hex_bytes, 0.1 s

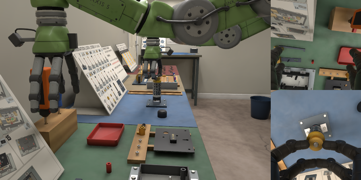R 76 193 1028, 0 100 0, -38 1 -92, 20, tips 20 -17 130, 18 19 130, -18 5 129, -18 -5 129. L -170 129 497, 0 100 0, 4 0 100, 126, tips 18 74 147, 18 -74 147, -18 -74 147, -18 74 147. Base. Camera 306, 0 23 97, 100 1 0

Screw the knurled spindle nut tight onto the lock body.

80F7D18007FC801A66F65800800800800800800800800800800800800800800800800800800000800800800800800800800800800800800800800800800
